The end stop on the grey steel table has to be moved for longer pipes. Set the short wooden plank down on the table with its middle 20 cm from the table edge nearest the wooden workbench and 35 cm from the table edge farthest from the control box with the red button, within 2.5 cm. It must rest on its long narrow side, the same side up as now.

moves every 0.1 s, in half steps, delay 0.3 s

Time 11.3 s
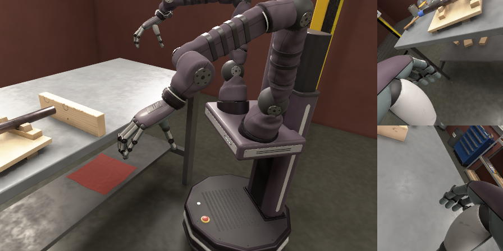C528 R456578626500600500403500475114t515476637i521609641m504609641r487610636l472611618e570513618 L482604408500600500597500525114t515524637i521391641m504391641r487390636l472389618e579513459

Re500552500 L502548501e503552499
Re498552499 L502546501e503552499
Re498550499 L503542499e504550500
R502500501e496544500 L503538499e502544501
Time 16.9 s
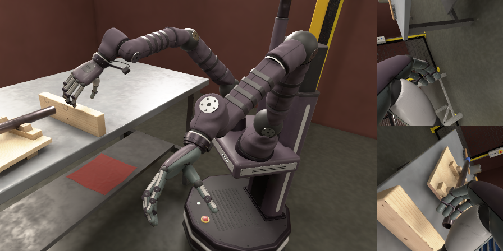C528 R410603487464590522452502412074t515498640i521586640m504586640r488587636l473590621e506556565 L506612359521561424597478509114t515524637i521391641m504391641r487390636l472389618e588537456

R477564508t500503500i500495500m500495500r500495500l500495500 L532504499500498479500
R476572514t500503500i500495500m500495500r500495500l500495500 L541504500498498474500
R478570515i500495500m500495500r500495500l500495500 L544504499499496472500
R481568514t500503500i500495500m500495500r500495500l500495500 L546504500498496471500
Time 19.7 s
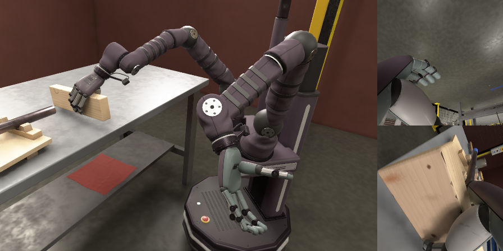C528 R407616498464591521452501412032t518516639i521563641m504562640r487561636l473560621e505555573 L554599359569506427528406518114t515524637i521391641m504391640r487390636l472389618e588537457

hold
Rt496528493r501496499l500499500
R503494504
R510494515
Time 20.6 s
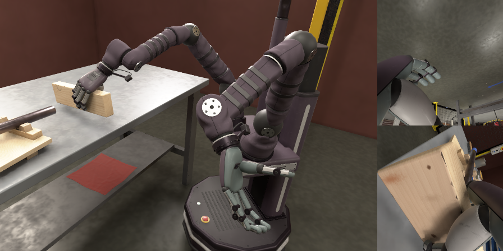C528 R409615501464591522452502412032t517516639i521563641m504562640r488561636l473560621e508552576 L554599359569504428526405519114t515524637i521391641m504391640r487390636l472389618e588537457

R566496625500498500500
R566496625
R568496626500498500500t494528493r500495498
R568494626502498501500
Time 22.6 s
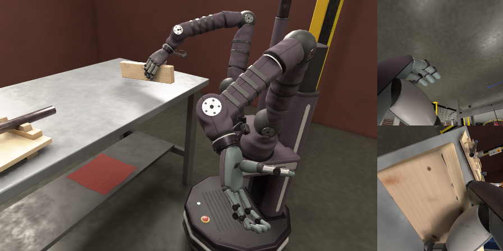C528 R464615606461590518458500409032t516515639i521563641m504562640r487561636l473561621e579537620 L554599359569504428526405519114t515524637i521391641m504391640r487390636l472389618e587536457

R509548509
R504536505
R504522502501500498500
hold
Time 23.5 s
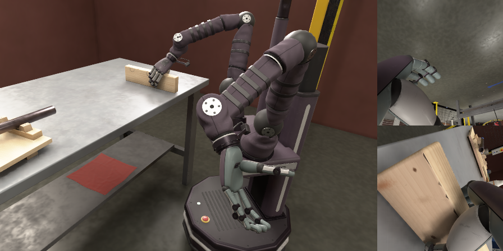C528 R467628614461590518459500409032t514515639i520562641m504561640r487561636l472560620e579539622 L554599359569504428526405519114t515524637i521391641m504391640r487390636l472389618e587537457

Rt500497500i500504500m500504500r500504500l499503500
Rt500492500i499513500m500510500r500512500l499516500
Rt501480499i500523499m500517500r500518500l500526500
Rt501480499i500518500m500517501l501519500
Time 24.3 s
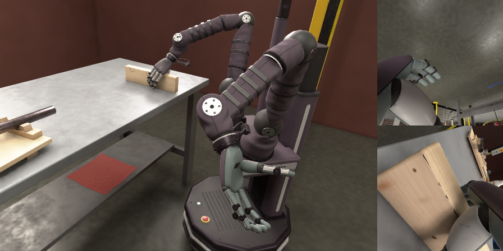C528 R468628614461591517459500409075t515493639i521585641m504580640r487579636l473585621e579539623 L554599359569504428526405519114t515524637i521391641m504391640r487390636l472389618e587537457

Rt499504501
R501494498t500505501
R504480497t500505501
R509458496t500504501
R516430493t500503500
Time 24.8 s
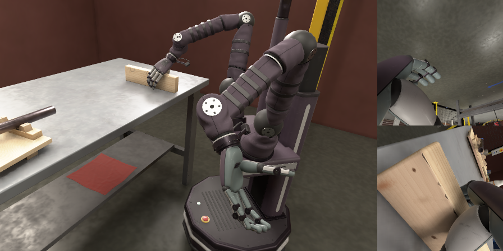C528 R468628614461591517459500409082t515490639i521587641m504587641r487587636l472589621e579539623 L554599359569504428526405519114t515524637i521391641m504391640r487390636l472389618e587537457

R519410490t500503500
R522398489
R520392488
R519388490
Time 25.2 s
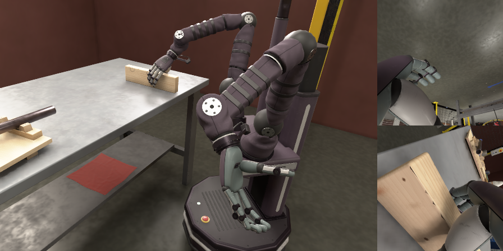C528 R469622613461591517459500409076t515495640i521587641m504587641r487587636l472589621e583539622 L554599359569504428526405519114t515524637i521391641m504391640r487390636l472389618e587537457

R516384491
R515384494
R511398497
R506422497
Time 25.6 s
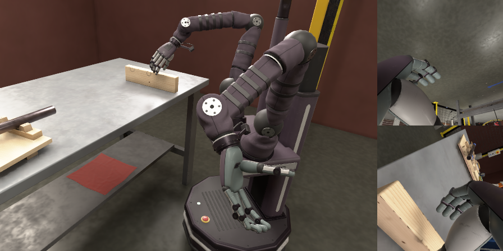C528 R472604611461590517459500409074t516497640i521587641m504587641r487587636l472589621e591541620 L554599359569504428526405519114t515524637i521391641m504391640r487390636l472389618e587537457

R504452497
hold
hold
hold
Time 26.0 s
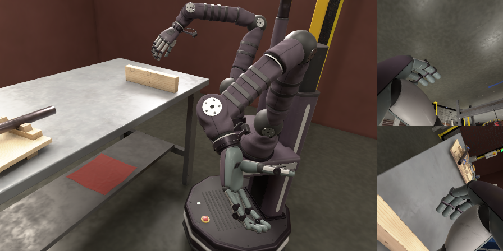C528 R474588610461590518459500409074t516497640i521587641m504587641r487587636l472589621e594541619 L554599359569504428526405519114t515524637i521391641m504391640r487390636l472389618e587537457

hold
hold
hold
R500500500
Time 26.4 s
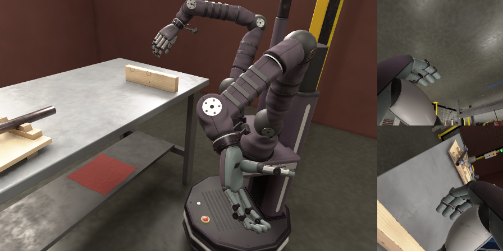C528 R474583610461591517459500409074t516497640i521587641m504587641r487587636l472589621e594541619 L554599359569504428526405519114t515524637i521391641m504391640r487390636l472389618e587537457

hold
hold
hold
hold
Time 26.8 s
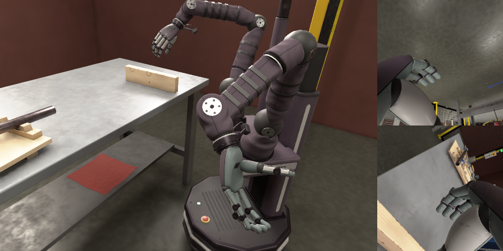C528 R474583610461591517459500409074t516497640i521587641m504587641r487587636l472589621e593541619 L554599359569504428526405519114t515524637i521391641m504391640r487390636l472389618e587537457

hold
hold
hold
hold
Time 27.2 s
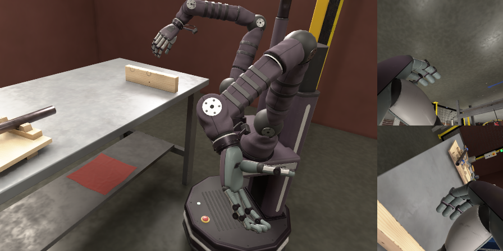C528 R474583610461591517459500409074t516497640i521587641m504587641r487587636l472589621e593541619 L554599359569504428526405519114t515524637i521391641m504391640r487390636l472389618e587537457

done
